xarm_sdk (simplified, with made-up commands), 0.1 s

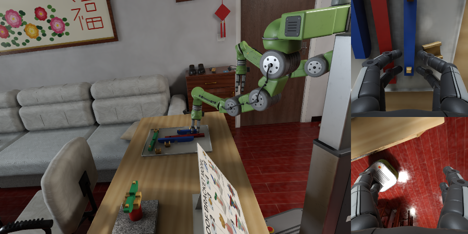R 636 41 249, 1 4 -100, 82 -58 -2, 126, tips 18 -74 147, 18 74 147, -18 74 147, -18 -74 147. L 588 408 32, 6 15 -99, 93 -36 0, 29, tips 18 22 147, 18 -23 147, -18 -22 146, -18 22 146. Base. Camera -640 800 705, 89 -20 -40, -26 -96 -12
right.set_servo_cartesian([635.7, 40.7, 249.0, -179.1, -2.2, 54.6])
right.set_gripper_position(850)
right.move_thumb(18.4, -73.8, 146.7)
right.move_index(18.4, 73.6, 146.7)
right.move_middle(-18.4, 73.6, 146.7)
right.move_ring(-18.4, -73.6, 146.7)
left.set_servo_cartesian([587.8, 408.2, 31.9, -180.0, -9.2, 69.1])
left.set_gripper_position(194)
left.move_thumb(18.4, 22.2, 146.6)
left.move_index(18.4, -22.6, 146.7)
left.move_middle(-18.4, -22.4, 146.5)
left.move_ring(-18.4, 22.0, 146.4)
base.move(0.0, 0.0, 0.0)

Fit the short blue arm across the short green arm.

right.set_servo_cartesian([635.8, 40.6, 248.9, -179.1, -2.2, 54.6])
left.set_servo_cartesian([587.8, 408.1, 31.8, -179.9, -9.2, 69.1])
left.set_gripper_position(128)
left.move_thumb(18.4, 17.0, 146.6)
left.move_index(18.4, -17.4, 146.8)
left.move_middle(-18.4, -17.4, 146.5)
left.move_ring(-18.4, 17.1, 146.4)
